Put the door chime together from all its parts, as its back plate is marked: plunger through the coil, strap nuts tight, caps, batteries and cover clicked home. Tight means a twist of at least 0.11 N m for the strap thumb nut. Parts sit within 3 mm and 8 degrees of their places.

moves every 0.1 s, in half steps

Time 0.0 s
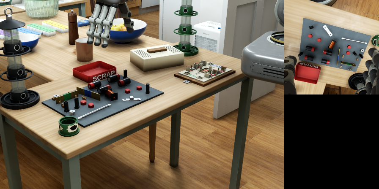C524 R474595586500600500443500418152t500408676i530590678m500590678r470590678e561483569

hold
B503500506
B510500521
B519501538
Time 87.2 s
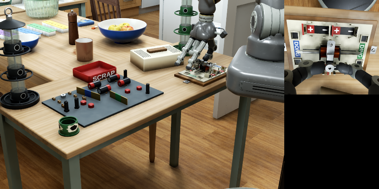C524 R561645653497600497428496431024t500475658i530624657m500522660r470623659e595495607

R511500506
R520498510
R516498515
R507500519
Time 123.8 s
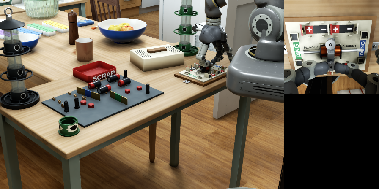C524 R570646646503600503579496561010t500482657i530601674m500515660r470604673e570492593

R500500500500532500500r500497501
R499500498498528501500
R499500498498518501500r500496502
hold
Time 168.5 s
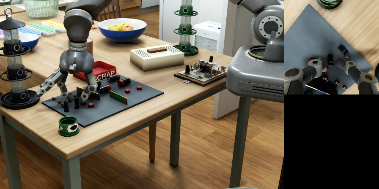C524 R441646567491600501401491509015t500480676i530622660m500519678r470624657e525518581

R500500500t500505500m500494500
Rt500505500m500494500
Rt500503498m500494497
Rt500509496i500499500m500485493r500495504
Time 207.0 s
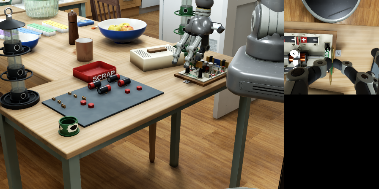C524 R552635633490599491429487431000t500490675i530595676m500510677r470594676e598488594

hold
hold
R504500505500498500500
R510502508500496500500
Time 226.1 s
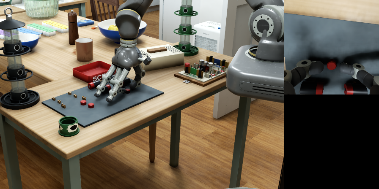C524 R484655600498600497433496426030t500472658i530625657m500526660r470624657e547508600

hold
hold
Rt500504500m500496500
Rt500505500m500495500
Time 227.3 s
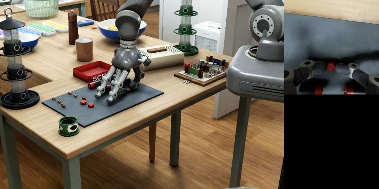C524 R484655599497600497433496426015t500478657i530621660m500516659r470620660e546508600

R501496502i500492506r500492506
R503476503t500509497i500492506m500488495r500492506
R510454507500502500500i500492506r500492506
R531438523498506501500i500492505m500487495r500492505
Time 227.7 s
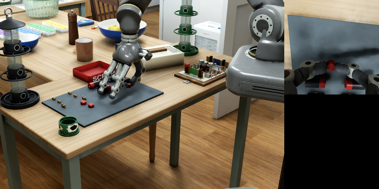C524 R485650600497600497432496427014t500479657i530613667m500516659r470612667e550505599

R556434545498512501500t500509496i500492505m500486493r500492505
R577448561500514500500i500494504r500492505
R588466567499516498500i500493504r500492505
R590482571499516498500i500495503r500492504e568478508
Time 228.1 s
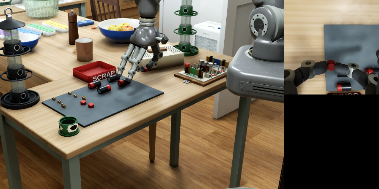C524 R503638614496600497424495435013t500479658i530603673m500516660r470601674e567495597

R592492574499516498500
R594496575499518498500i500498501
R591498572500520500500r500497501
R593500572502520499500
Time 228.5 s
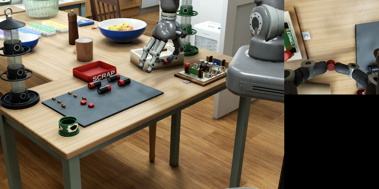C524 R524637631496600497416495447013t500479658i530600675m500516660r470596676e580493599

R594500573501520497500
R594500573499520498500i500499500
R594502573500520500500
R592500574502518499500i500498501
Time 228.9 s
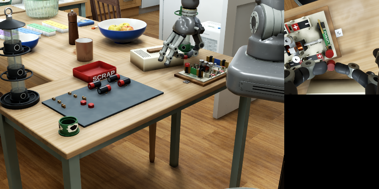C524 R545637647495600498408495460013t500479658i530599675m500516660r470595676e590492602

R592500574501516497500i500497501
R591500572499516498500
R591500572500516500500
R585506564502514499500i500499500
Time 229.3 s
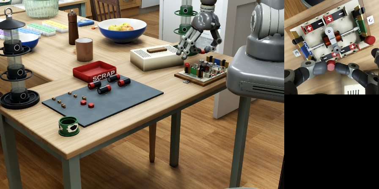C524 R565637664495600498404495472013t500479658i530595676m500516660r470595676e599494606

R572512555502510499500
R545520536502506499500
R525526521
R508518507
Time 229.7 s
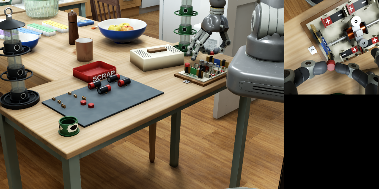C524 R575642671495600499403495475013t500479658i530595676m500516660r470595676e603498611

hold
hold
hold
hold
R497502499
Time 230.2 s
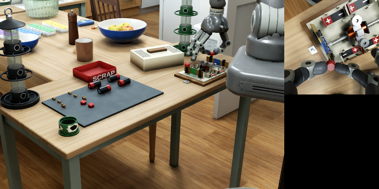C524 R575642671496600499403496475013t500479658i530595676m500516660r470595676e603499612

R497504499
R497508499
R500508500
R500508500
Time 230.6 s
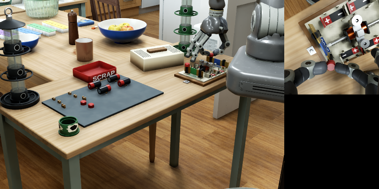C524 R574643671496600499403496475013t500479658i530595676m500516660r470595676e603499613

R500506500
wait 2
R500504500t500513493i500502499m500479488r500502499
R500506500t500518490m500473482
R500510500i500501500m500472482r500501500
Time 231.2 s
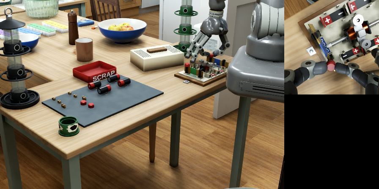C524 R574644671496600499403496475013t500479657i530596675m500516659r470596675e602500613

R500514500i500499501r500499501
R499518498
R499522498t500518490
hold
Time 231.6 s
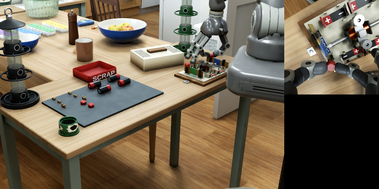C524 R574645671496600500403496475014t500480657i530595676m500517659r470595676e602500614

hold
R500512500
R499506498
R499506498
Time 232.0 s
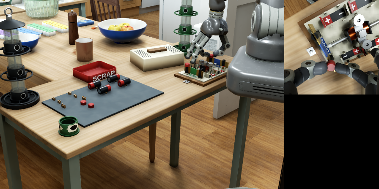C524 R574645671496600499403496475013t500480657i530595676m500516659r470595676e602500613

hold
hold
R500500500500500500500
hold
hold
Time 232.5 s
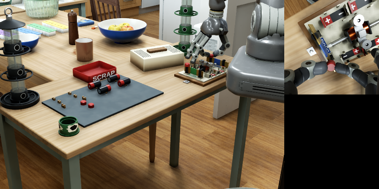C524 R574645671496600500403496475013t500480657i530595676m500516659r470595676e602500613

hold
Rt500511494m500481490
Rt500502499m500496499
Rt500499500m500501500
Rt500497500m500502500
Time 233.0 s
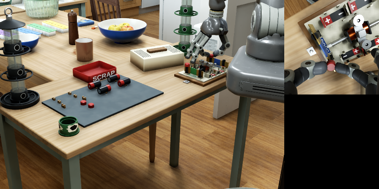C524 R574645671496600500403496475015t500479657i530595676m500517660r470595676e602500613

Rt500496500m500503500
Rt500494500i500505497m500506500r500505497
Rt500492500i500517491m500509500r500517491
Rt500496500i500520489m500506500r500519489
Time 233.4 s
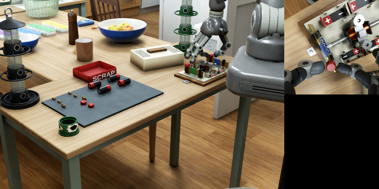C524 R574645671496600499403496475027t500473657i530601673m500523660r470601673e602500613

Ri500518488r500517489
Ri500511491r500512491
R500492500i500509493r500510492
R500470500i500507494r500507494
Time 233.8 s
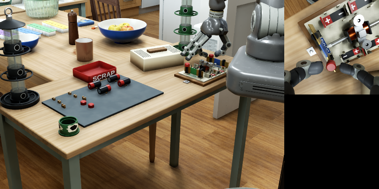C524 R574644671496600500403496475031t500471657i530620661m500526660r470620661e602499613

R489452490
R460448466498498501500
R432456443498494501500r500501499
R414478430499492498500
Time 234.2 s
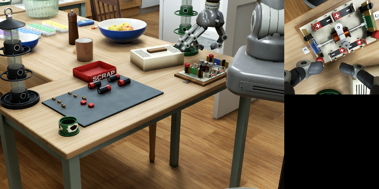C524 R566634664495600499404495473031t500471657i530624657m500526660r470624657e599493603

R406496420499492498500
R404502421500492500500
R406500420498492501500
R405500419498490501500
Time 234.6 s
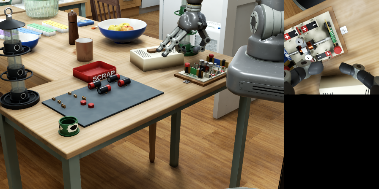C524 R545633646496600499406496467031t500471657i530624657m500526660r470624657e590490597

R404500421500488500500
R406500420498488501500
R406500420499490503500
R404500421499490503500
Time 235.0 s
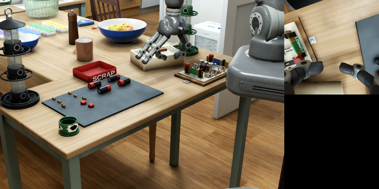C524 R523633628496600499409496460031t500471657i530624657m500526660r470624657e580490593

R406500420498488501500
R406500420500488500500
R404500421500488500500e453514498
R406500420498488501500
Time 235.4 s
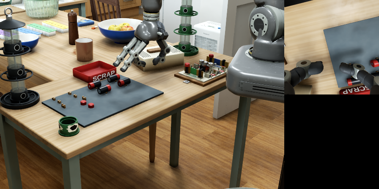C524 R502633610497600498413497451031t500471657i530624657m500526660r470624657e569492592

R406500422499488503500
R404498421499488503500
R403500419499490503500
R406504420500490500500
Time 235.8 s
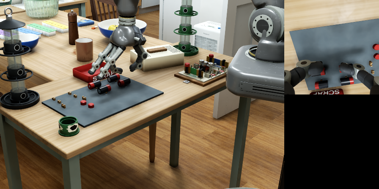C524 R480633592497600498417496444031t500471657i530624657m500526660r470624657e555497590

R408510421500490500500
R408522421499490503500
R413534428499492503500
R429550443501494502500
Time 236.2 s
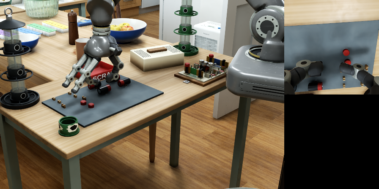C524 R460638575498600497421496439031t500471657i530624657m500526660r470624657e538507586

R450560459501494502500
R474554477
R490538493499498503500
R498518501
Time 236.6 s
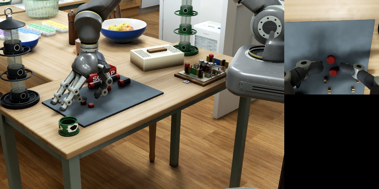C524 R453649568498600497423497436031t500471657i530624657m500526660r470624657e528516584

hold
hold
hold
R501512502
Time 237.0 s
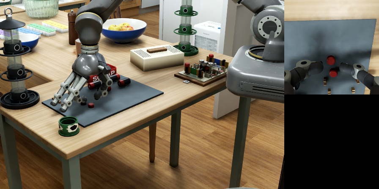C524 R453650569497600497423496436031t500471657i530624657m500526660r470624657e528516584

R500524500
R500526500
R500520500
hold
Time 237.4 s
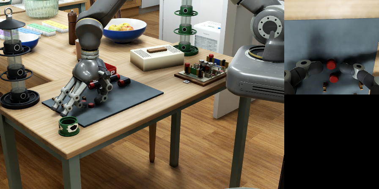C524 R453655569497600497423496436031t500471657i530624657m500526660r470624657e526519585

R500504500
hold
hold
Rt500504500m500496500
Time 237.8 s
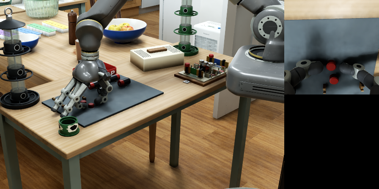C524 R453655569497600497423496436031t500471657i530624657m500526660r470624657e526519585

Rt500505500m500495500
hold
Rt500503500m500495500
Rt500502500m500495500
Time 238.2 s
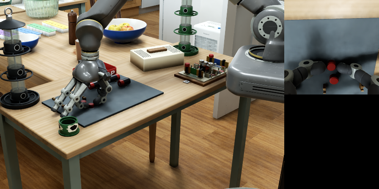C524 R453655569497600497423496436022t500476657i530624657m500521660r470624657e526519585

Rt500503500m500495500
Rt500503500m500495500
Rt500499500m500499500
Rt500502498i500497503m500495497r500497503
Rt500506497i500493506m500490494r500493506
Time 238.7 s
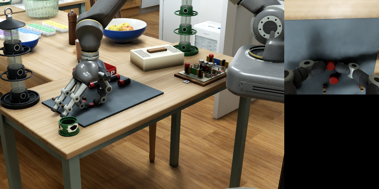C524 R453655569497600497423496436017t500477658i530624657m500517660r470624657e526519585

R503496501500502500500t500508496i500493506m500487493r500493506
R503476503500504500500i500492506r500492506
R510454507500508500500t500509496i500492506m500487494r500492506
R532436521500522500500i500492506r500492506
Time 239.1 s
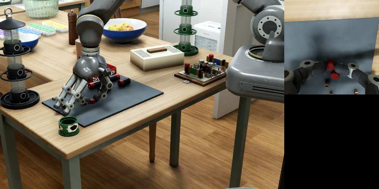C524 R454650569497600497421496439014t500478657i530614665m500515659r470615665e529515584

R557430537500538500500t500509496i500492505r500492505
R577442552500546500500i500492505r500492505
R588462561500550500500i500492505r500493504e575442505
R593478563499556498500i500492505r500492504
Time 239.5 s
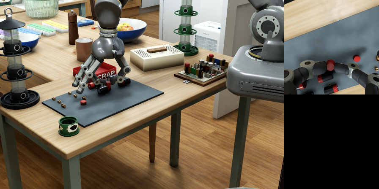C524 R470638580495600499405495468013t500478657i530605672m500515659r470605671e545501584

R596486564499558498500
R595494562499560498500i500497501r500494503
R595498562499564498500r500494503
R593500563499564498500i500499500
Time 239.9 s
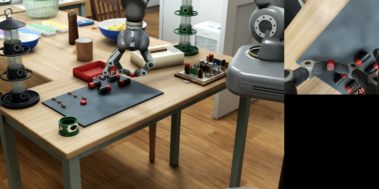C524 R488636592495600500401495509013t500478657i530599675m500515659r470598675e558492582

R593500563499566498500i500497501r500497501
R593500563501568497500
R593500563501568497500i500496501m500487494
R592500561500568500500
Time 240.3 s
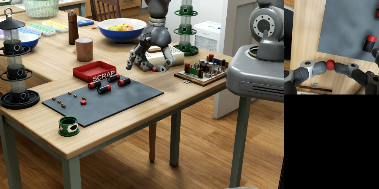C524 R509636607496600502419496558013t500478657i530596675m500515659r470594676e568488580

R592500561500568500500
R593500563501568497500
R592500561501566497500
R591500563500566500500
